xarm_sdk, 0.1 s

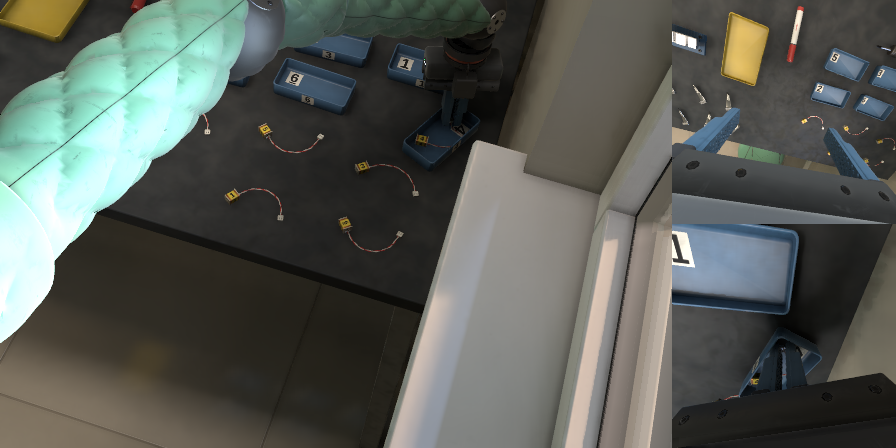R 917 -589 19, -14 -4 -99, 24 -97 0, 7. L 922 -46 288, 0 0 -100, 0 -100 0, 110. Camera -54 -547 1192, 53 6 -85, 22 -97 7
right.set_servo_cartesian([917.3, -588.6, 19.2, 180.0, 8.2, 14.2])
right.set_gripper_position(53)
left.set_servo_cartesian([922.4, -45.6, 287.9, -180.0, 0.1, 0.0])
left.set_gripper_position(850)

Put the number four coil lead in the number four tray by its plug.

right.set_servo_cartesian([917.5, -589.8, 19.2, 180.0, 8.4, 14.2])
right.set_gripper_position(169)
left.set_servo_cartesian([922.5, -46.9, 287.7, -179.9, 0.1, 0.0])
